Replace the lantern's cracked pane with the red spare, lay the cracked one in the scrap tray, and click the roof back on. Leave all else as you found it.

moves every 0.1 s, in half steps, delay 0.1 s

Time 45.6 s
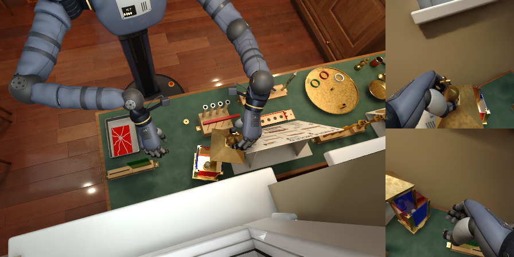C569 R481701309535593504511500401022t516528624i522565625m504565625r487565621l472568609e381651338 L539686308464592486479506597021t515472624i521434625m504438625r488441622l473439609e549667414

L451544470
L458542475502500498500
L467534481
L478520487
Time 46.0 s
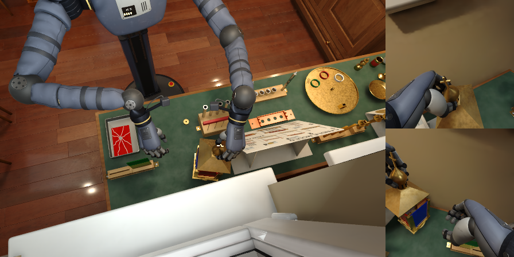C569 R481701309535593504511500401022t516528624i522565625m504565625r487565621l472568609e381651338 L529695301465593488479505598021t515472624i521434625m504438625r488441622l473439609e542670409

L491510496
hold
hold
L500498500
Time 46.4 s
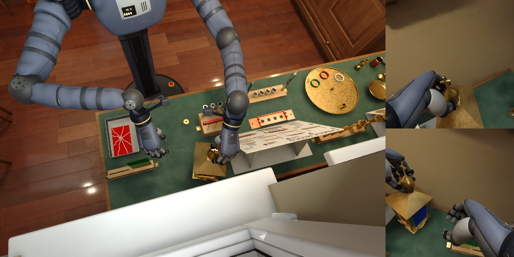C569 R481701309535593504511500401022t516528624i522565625m504565625r487565621l472568609e381651338 L527698300465593488479505598021t515472624i521434625m504438625r488441622l473439609e541670408

hold
hold
L502506502
L502518502
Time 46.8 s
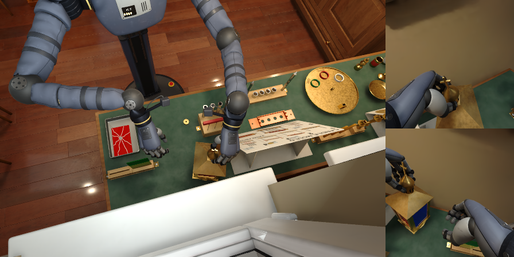C569 R481701309535593504511500401022t516528624i522565625m504565625r487565621l472568609e381651338 L527698300465593488479505598021t515472624i521434625m504438625r488441622l473439609e541671408

L502524502
L500526500
L500528500
L500540500
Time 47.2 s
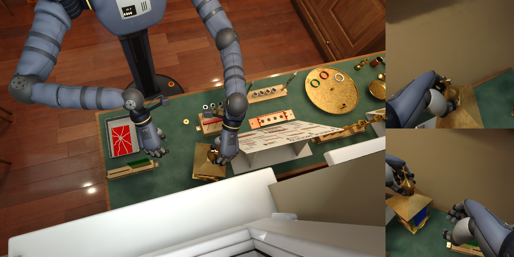C569 R481701310535593504511500401022t516528624i522565625m504565625r487565621l472568609e381651338 L527702300465593487479506598020t516472624i521434625m504439625r488441622l473439609e540672409

L500550500
L500550500
L498550500
L498548500
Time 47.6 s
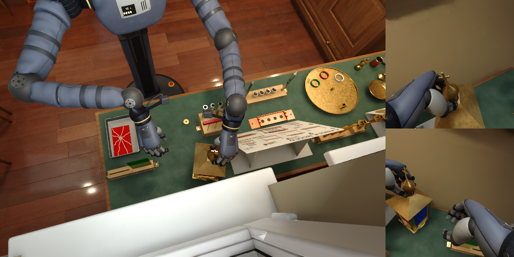C569 R481700310536593503511499401022t516528624i522565625m504565625r487565621l472568609e381651338 L527704300465592485479508597020t516472624i521435625m505439623r488441622l473439609e540674409

hold
hold
L500526500
L500508502
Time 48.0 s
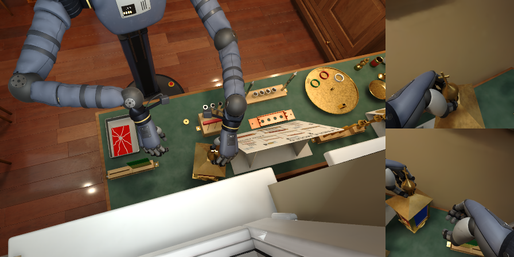C569 R481701310535593503511500401022t516528624i522565625m504565625r487565621l472568609e381651338 L527704300465593485479508597021t516472624i521435625m505439623r488441622l473439609e540674409

L498500500
L498492500
L498492502
L498492500
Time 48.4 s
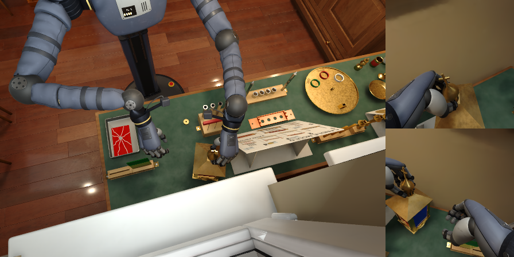C569 R481701309535593504511500401022t516528624i522565625m504565625r487565621l472568609e381651338 L527704300465593488479505598020t515472624i521435625m504439624r488441622l473439609e540673409

L498492500
hold
hold
Rt499495500i499505500m500505500r500505500l500505500 L498494500t502488497i500506499
Rt499486500i499513500m500514500r500513500l500513500 Lt501496499i500502499m500501499
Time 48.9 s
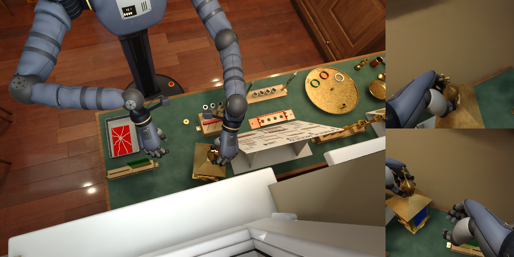C569 R481701309535593504511500401022t516528624i522565625m504565625r487566621l472568609e381651338 L527704300465593488479505598020t515472624i521434625m504439625r488441622l473439609e540673409

Rt500483500i500516500m500517500r500516500l500516500 Lt500501500i500499500m500499500r500499500l500499500
Lt500502500i500498500m500498500r500497500l500497500
Ri500506500r500506500 Lt500503500i500496500m500496500r500496500l500496500
Rt500498500 L500502502t500503500i500495500m500495500r500495500l500495500
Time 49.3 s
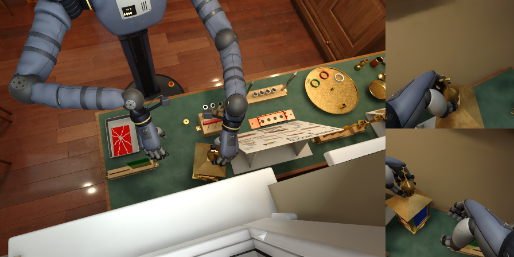C569 R481701309535593504511500401054t515512624i521581625m504582625r487581621l472584609e381651338 L527703300465593487479505598025t514475625i521433625m504438625r488439622l472437609e540673409

Rr500501500 Lt501511500i500488500m500485500r500486500l500484500
Lt501513500i500486500m500483501r500480500l500485500
Li500490500l500486500
Lm500493500l500492500
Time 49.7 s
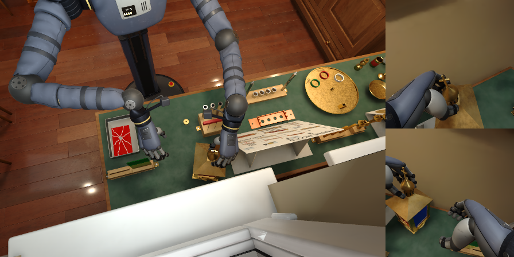C569 R481701309535593504511500401056t515511624i521582625m504583625r487583622l472584609e381651338 L527703300465593488479505598050t515485625i521420625m504422625r488423622l472422609e540673409

Lt500502500l500495500
hold
L502496500
L509476504
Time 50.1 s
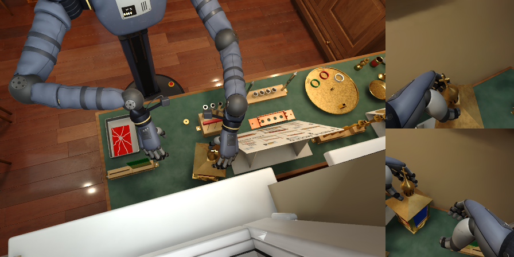C569 R481701309535593504511500401056t515511624i521582625m504583625r487583622l472584609e381651338 L527703300465593488479505598056t515489625i521418625m504418625r488418622l472416610e540673409

L517452506
L525430509
L530416512
L532410513e525452499
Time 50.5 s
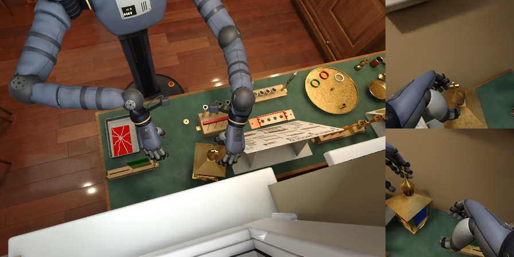C569 R481701309535593504511500401056t515511624i521582625m504583625r487583622l472584609e381651338 L532689302465593487479505598056t515489625i521418625m504418625r488418622l472416609e544667409

L532416513
L527430510
L519450506
L512472502
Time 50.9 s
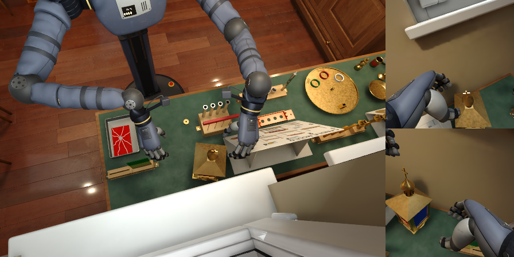C569 R481701309535593504511500401056t515511624i521582625m504583625r487583622l472584609e381651338 L538674304465593487479505598056t515489625i521418625m504418625r488417622l472416609e547659409

hold
hold
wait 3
R502500502
hold
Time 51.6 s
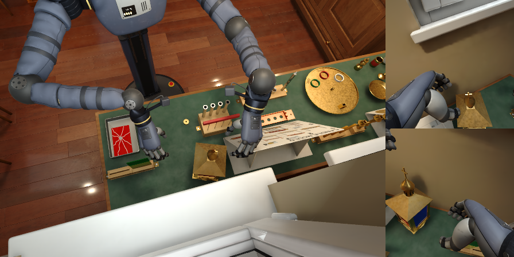C569 R481701309535593504511500401056t515511624i521582625m504583625r487583622l472584609e381651338 L538673304465593488479505598056t515489625i521418625m504418625r488417622l472416609e547658408

hold
hold
hold
hold
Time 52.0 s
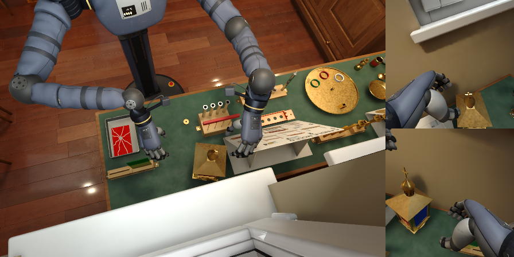C569 R482701310535593504511500401056t515511624i521582625m504583625r487583622l472584609e381651338 L538673304465593488479505598056t515489625i521418625m504418625r488417622l472416609e547658408

hold
hold
hold
hold
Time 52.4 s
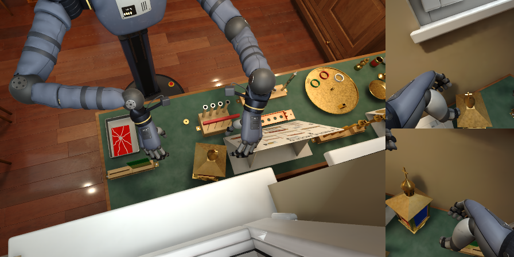C569 R482701310535593504511500401056t515511624i521582625m504583625r487583622l472584609e381651338 L538673304465593488479505598056t515489625i521418625m504418625r488417622l472416609e547658408

done
